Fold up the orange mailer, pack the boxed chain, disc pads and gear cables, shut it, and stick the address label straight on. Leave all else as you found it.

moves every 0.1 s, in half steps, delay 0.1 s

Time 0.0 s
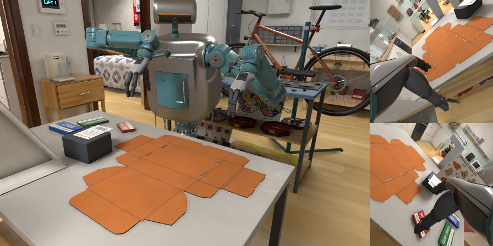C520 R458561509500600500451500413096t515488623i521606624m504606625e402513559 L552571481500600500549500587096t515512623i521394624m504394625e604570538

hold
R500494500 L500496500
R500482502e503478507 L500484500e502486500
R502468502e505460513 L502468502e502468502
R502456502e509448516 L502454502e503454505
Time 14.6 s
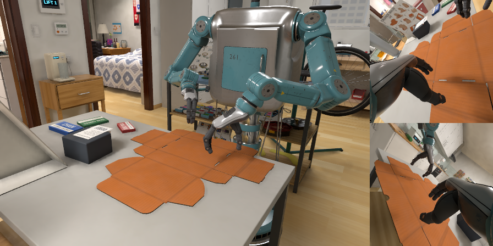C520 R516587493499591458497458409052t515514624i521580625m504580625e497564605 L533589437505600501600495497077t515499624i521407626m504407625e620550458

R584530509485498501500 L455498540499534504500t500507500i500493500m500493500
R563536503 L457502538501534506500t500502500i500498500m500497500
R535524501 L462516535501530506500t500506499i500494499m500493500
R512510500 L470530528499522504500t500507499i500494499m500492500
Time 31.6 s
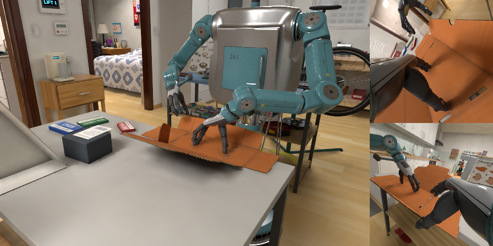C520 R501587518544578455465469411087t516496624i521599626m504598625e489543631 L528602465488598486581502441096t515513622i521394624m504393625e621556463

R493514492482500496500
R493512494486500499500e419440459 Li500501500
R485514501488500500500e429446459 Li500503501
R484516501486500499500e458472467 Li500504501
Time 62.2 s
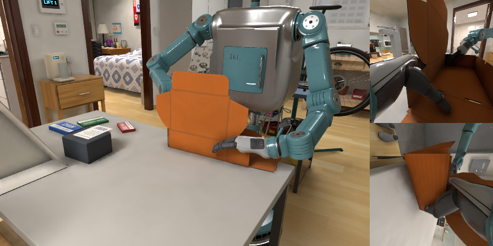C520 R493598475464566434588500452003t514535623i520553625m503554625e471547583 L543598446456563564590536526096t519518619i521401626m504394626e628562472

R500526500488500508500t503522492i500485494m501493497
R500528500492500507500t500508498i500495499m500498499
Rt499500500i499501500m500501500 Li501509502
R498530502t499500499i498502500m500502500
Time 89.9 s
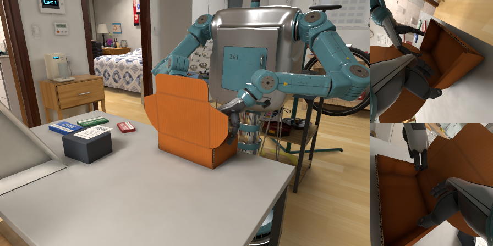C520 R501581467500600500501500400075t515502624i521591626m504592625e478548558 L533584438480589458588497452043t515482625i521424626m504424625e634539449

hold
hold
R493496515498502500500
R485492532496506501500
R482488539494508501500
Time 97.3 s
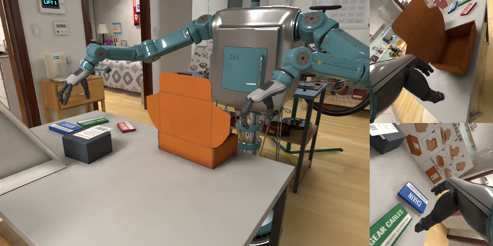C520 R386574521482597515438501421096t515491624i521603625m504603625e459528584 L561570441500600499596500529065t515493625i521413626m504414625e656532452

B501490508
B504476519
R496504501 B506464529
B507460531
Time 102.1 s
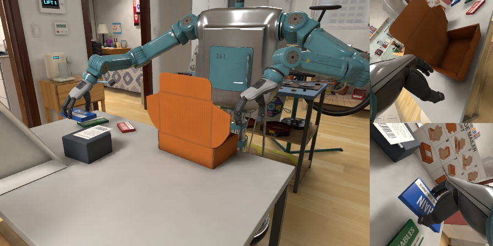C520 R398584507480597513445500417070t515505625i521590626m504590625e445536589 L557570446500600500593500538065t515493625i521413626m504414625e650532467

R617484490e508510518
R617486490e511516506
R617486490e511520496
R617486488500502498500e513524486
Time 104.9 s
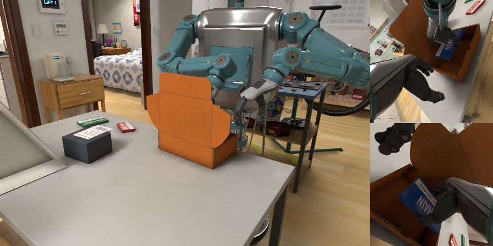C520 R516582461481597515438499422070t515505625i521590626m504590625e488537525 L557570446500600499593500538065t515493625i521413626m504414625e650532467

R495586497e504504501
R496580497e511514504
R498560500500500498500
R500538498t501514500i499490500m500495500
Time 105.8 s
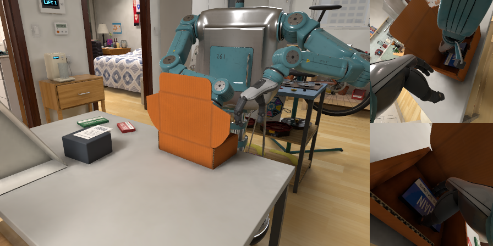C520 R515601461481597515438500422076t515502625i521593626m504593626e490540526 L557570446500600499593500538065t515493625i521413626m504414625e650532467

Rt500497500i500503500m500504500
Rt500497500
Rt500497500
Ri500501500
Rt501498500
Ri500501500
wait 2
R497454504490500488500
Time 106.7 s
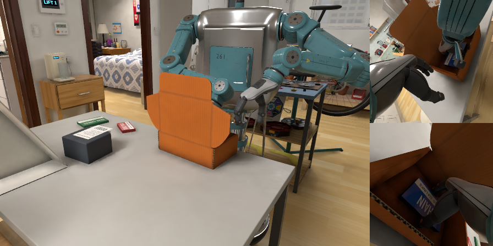C520 R515601461481597515438500422084t515497625i521596626m504596626e490540526 L557570446500600499593500538065t515493625i521413626m504414625e650532467

R494408511481500476500t500501500
R481392525479500473500t500504501i500499500m500499500e410478530
R469402541482502478500t500501500e413478537
R452426555490504488500t500502500
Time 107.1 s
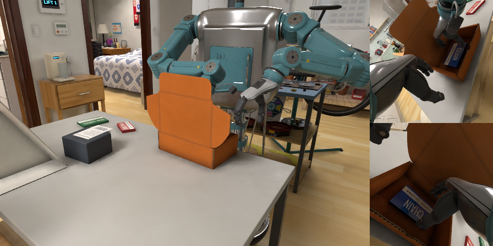C520 R512581465498600501437499422081t515500625i521595626m504595626e473536532 L557570446500600499593500538065t515493625i521413626m504414625e650532467

R435454568499506496500t500509501i500495501m500497500
R423476576502508498500t500499500i500500499m500499500
R418490579502510500500t500502500i500498500m500498500e429494575
R418498579502512500500t500495499i500502499m500501500e434492580
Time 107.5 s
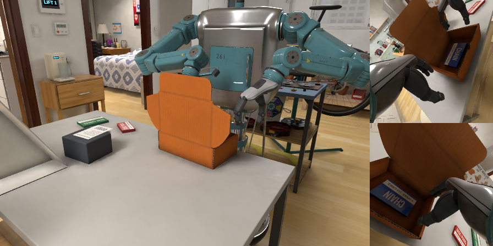C520 R497574480500600499433500426076t515502625i521593626m504594626e458535546 L557570446500600500593500538065t515493625i521413626m504414625e650532467

R421502577502516500500e444492582
R427508568500530500500e461498568
R430510559500540500500
R423516554502534500500
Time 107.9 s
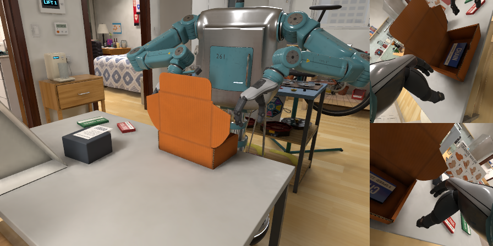C520 R482576495500600499420500440080t515499625i521594625m504594626e449535561 L557570446500600500593500538065t515493625i521413626m504414625e650532467

R412520551502520500500
R404524549502512500500
R400524547500508500500e469462590
R399522544500508500500
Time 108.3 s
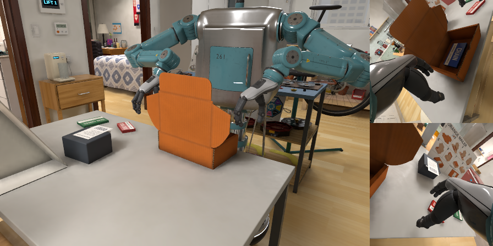C520 R462580506500600500413500450080t515499625i521594625m504594626e442530579 L557570446500600499593500538065t515493625i521413626m504414625e650532467

R401522545500506500500
R401524545500506500500
R407522542500506500500
R441512527
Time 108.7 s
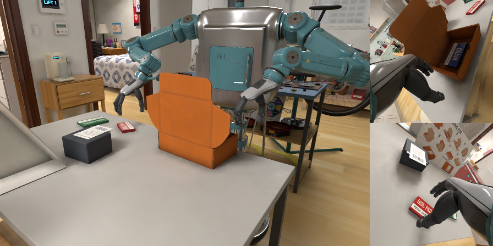C520 R441585516501600500411501454080t515499625i521594625m504595626e440522595 L557570446500600499593500538065t515493625i521413626m504414625e650532467

R480504510500502502500
hold
hold
R498532498t500502500i500498500m500498500
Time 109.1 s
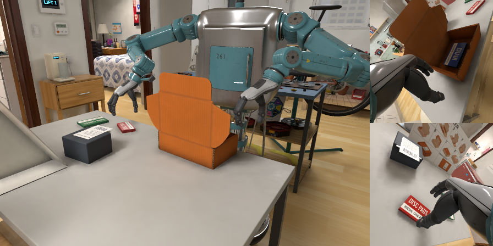C520 R438586517500600500411500455080t515499625i521594625m504595626e439521597 L557570446500600499593500538065t515493625i521413626m504414625e650532467

R495564497t500503501i500496501m500499500
R496570497t500501500i500497500m500498500
R498556500t500503500i500496500m500495500e504518489
R500540500t500501499
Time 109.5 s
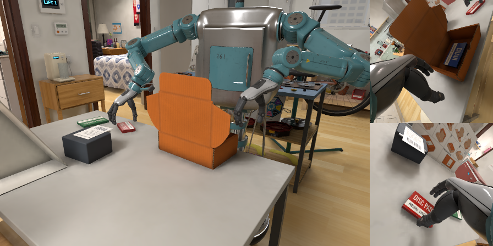C520 R438599517500600500411500455074t516502625i521590625m504592626e441526595 L557570446500600499593500538065t515493625i521413626m504414625e650532467

R500524500t500502500
R502512500t499500500i500498500
Rt500507500i500495500m500497499
Rt500499500i500499500m500499500
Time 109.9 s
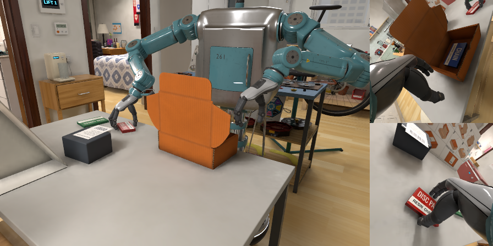C520 R438602516500600500411500455068t515504625i521587625m504588625e441528594 L557570446500600499593500538065t515493625i521413626m504414625e650532467

R500500500t500505500i500496500m500497500
Rt500501500i500498500
Rt500507500i500495500m500492500
Rt500510500i500495500m500495500
Ri500495500m500495500
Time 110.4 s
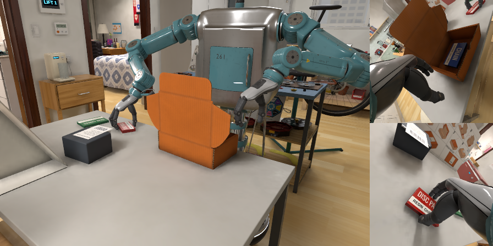C520 R438602516500600500411500455058t515509625i521582625m504582625e441528594 L557570446500600499593500538065t515493625i521413626m504414625e650532467

Rt500499500i500499500m500499500
Rt500506499i500494499m500496499
Rt501515498i500489499m500494499
Rt501520498i500488499m500493499
hold
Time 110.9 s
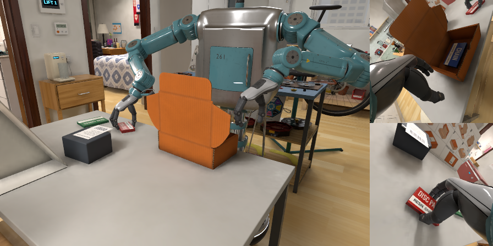C520 R438602516500600500411500455053t515512625i521579625m504580625e441528594 L557570446500600499593500538065t515493625i521413626m504414625e650532467

Rt501521497i499486498m500491499
hold
Rm500491498
R500494498
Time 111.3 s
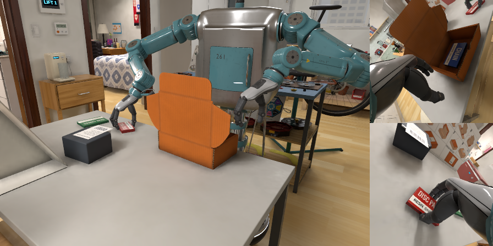C520 R438602516500600500411500455052t515512625i521579625m504579626e441528594 L557570446500600499593500538065t515493625i521413626m504414625e650532467

R507456497
R516418493
R543414482500498500500
R570432470500494498500
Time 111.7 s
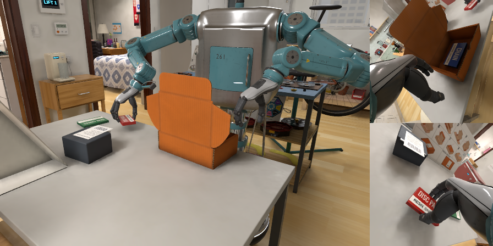C520 R442589515499600499411499454052t515512625i521579625m504579625e440524594 L557570446500600499593500538065t515493625i521413626m504414625e650532467

R590454461500494498500
R597468457502494500500e512530425
R599472455502492500500e516528415
R597474457500492500500e524528413
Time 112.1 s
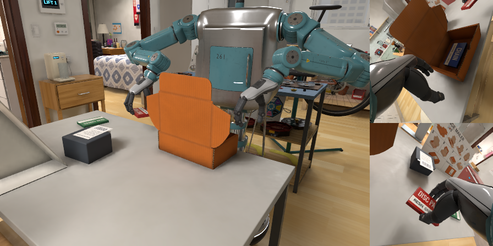C520 R462580506500600500414500450052t516512625i521579625m504579625e442530579 L557570446500600499593500538065t515493625i521413626m504414625e650532467

R597476455500492500500e531530410
R594476452500488500500e537524410
R584480448500474500500e530510426
R573486444500462500500
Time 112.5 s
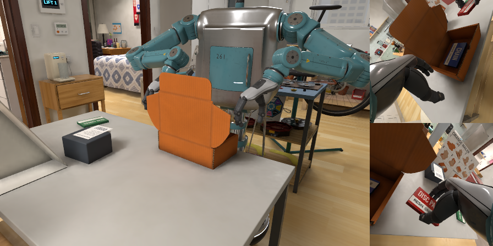C520 R481575495500600500420500440052t516512625i521579625m504579625e449534561 L557570446500600499593500538065t515493625i521413626m504414625e650532467

R570492439500466500500
R573496432500476498500
R579498425500482498500e553502421
R581500425500488500500e561498421
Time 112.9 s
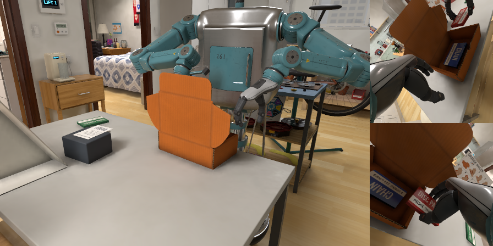C520 R497574481500600501433501426052t516512625i521579625m504579625e458535546 L557570446500600499593500538065t515493625i521413626m504414625e650532467

R579506425498490500500e566500428
R574514428498492500500e568502439
R561522435
R546522446
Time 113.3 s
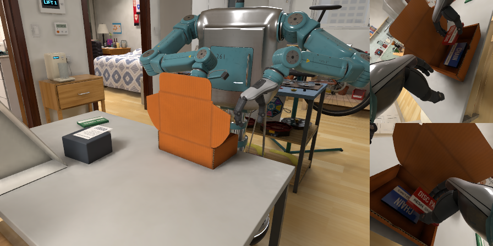C520 R512577465500600501437500422052t516512625i521579625m504579625e472535532 L557570446500600499593500538065t515493625i521413626m504414625e650532467

R525516470
hold
hold
hold
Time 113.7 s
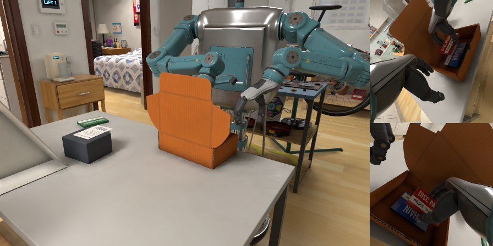C520 R515579462500600500437500422052t516512625i521579625m504579625e476536530 L557570446500600499593500538065t515493625i521413626m504414625e650532467

R498530498t500521497
R498560498
R496574497
R496568497e508520510
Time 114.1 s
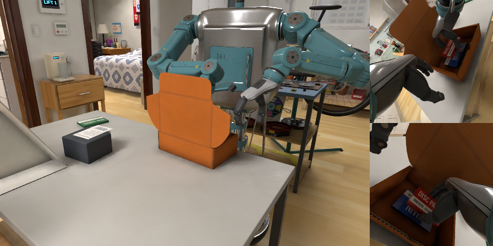C520 R515589461500600500437500422052t515512625i521579625m504579625e478540532 L557570446500600499593500538065t515493625i521413626m504414625e650532467

R498550500
R500528500t500516498i500490499m500494499
Rt500505500i500497500m500498500
Rt500499500i500501500m500501500
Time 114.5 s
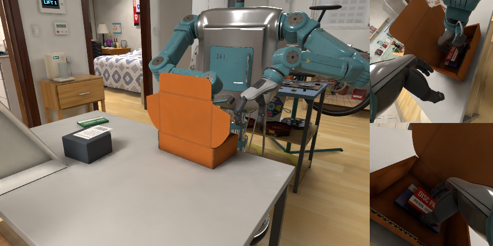C520 R515597461500600500437500422053t515511625i521579625m504579626e479542533 L557570446500600499593500538065t515493625i521413626m504414625e650532467

R500500498t500499500i500501500m500501500
Rt500499500i500502500m500502500
R500500500t500499500i500502500m500502500
Rt500495500i500506500m500506500
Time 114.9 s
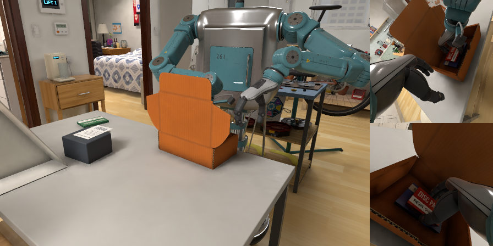C520 R515597461500600500437500422058t515509625i521582625m504582626e479542533 L557570446500600499593500538065t515493625i521413626m504414625e650532467

Ri500506500m500506500
Rt500498500
hold
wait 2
R499454506t500499500i500501500m500501500
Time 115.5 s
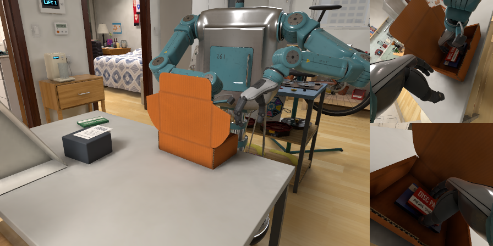C520 R515597461500600500437500422067t515506625i521587626m504587626e479542533 L557570446500600499593500538065t515493625i521413626m504414625e650532467

R493410515t500497500i500504500m501504500
R477400534t500497500e452464506
R456418552t500497500i500503500m500503500
R438446565502508500500t500496500i500503500m500503500
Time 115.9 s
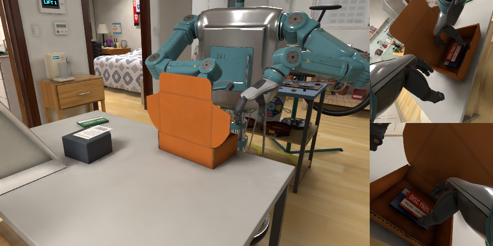C520 R512580466500600499437499422073t515503625i521591626m504591626e470536535 L557570446500600499593500538065t515493625i521413626m504414625e650532467

R425470574502516500500t500496500i500504500m500504500
R418488579502520500500t500496500m500504500e435498566
R414496578502522500500t500497500i500504500m500504500e438496573
R411502573502524500500t500498500e443494576
